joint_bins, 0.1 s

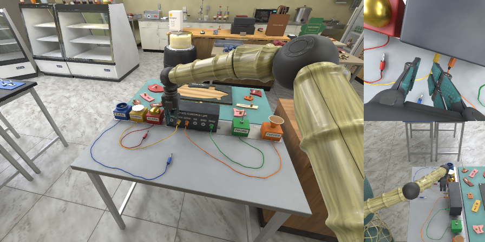R joints 115 -6 56 72 -53 -67 60, 779 246 101, 0 0 -100, 4 -100 0, 30. Torso joints 594. Camera 134 21 616, 77 20 -61, 26 -97 0

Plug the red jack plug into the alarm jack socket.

129 122 129 127 131 129 132 67 128
